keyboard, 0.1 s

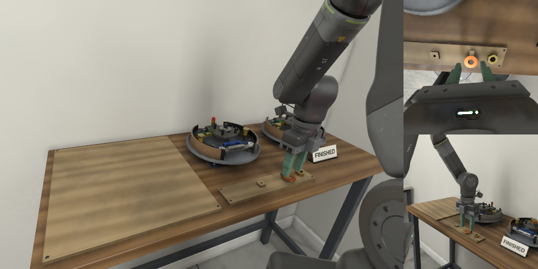R 285 347 545, 1 100 0, 82 -1 58, 45. Base. Camera 386, 4 43 90, 100 -9 0

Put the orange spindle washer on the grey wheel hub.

> f4 x1
